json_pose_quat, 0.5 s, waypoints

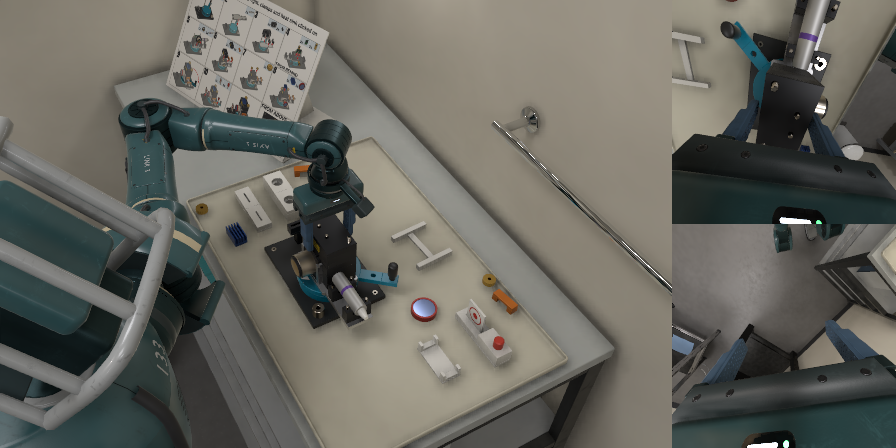R 371 -189 1168, 0 0 -100, 0 100 0, 110. L 215 510 985, -1 0 -100, -76 -65 1, 68. Base. Camera 410 -349 1935, -14 68 -72, 98 21 0
{"right": {"position": [0.371, -0.189, 1.168], "rotation": [0.000, 0.000, -1.000, 0.000], "gripper": 0.110}, "left": {"position": [0.215, 0.510, 0.985], "rotation": [0.003, 0.907, -0.421, -0.005], "gripper": 0.068}, "base": [0.000, 0.000, 0.000]}

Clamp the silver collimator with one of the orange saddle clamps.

{"left": {"position": [0.215, 0.510, 1.014]}}
